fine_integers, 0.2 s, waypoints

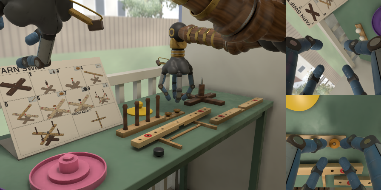R 545 -298 83, 0 0 -100, -77 -64 0, 45, tips 0 -33 179, 33 0 179, 0 32 178, -33 0 179. L 504 420 356, 81 0 -58, -57 -14 -81, 70, tips 0 45 179, 45 0 179, 0 -45 179, -45 0 179. Base. Camera -20 666 382, 60 -76 -25, -79 -62 0
54469,-29777,8329,-28394,13373,-51,4537,0,-3281,17900,3295,5,17874,1,3216,17840,-3264,1,17887,50359,42044,35646,-17837,15446,-9195,6954,0,4459,17888,4471,1,17914,0,-4455,17883,-4455,2,17886,0,0,0

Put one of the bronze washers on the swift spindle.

54205,-29907,6964,-28397,13369,-48,4577,0,-3257,17888,3237,-13,17893,0,3251,17855,-3268,-2,17869,50353,42071,35641,-17833,15445,-9192,6978,0,4507,17950,4448,1,17924,0,-4493,17925,-4492,2,17927,3,7,1
